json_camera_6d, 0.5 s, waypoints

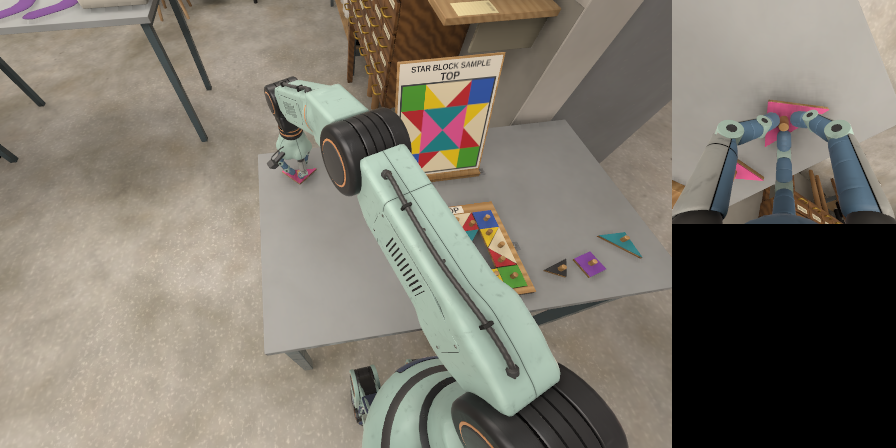R -111 -158 892, 1 50 87, -48 -76 45, 16, tips 0 -15 147, 15 9 147, -14 8 147. Base. Head -8 60. Camera 722, 0 -50 -87
{"arm": {"position": [-0.111, -0.158, 0.892], "rotation": [-0.880, 0.417, -0.228, -0.475, -0.758, 0.447], "gripper": 0.016, "thumb": [0.000, -0.015, 0.147], "index": [0.015, 0.009, 0.147], "middle": [-0.014, 0.008, 0.147]}, "base": [0.000, 0.000, 0.000], "head": [-0.141, 1.048]}

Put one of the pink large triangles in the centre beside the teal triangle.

{"arm": {"position": [-0.111, -0.157, 0.894], "rotation": [-0.880, 0.417, -0.228, -0.475, -0.759, 0.445], "gripper": 0.000, "thumb": [0.000, -0.003, 0.142], "index": [0.002, 0.000, 0.141], "middle": [0.000, 0.000, 0.141]}, "base": [0.000, 0.000, 0.000], "head": [-0.141, 1.048]}
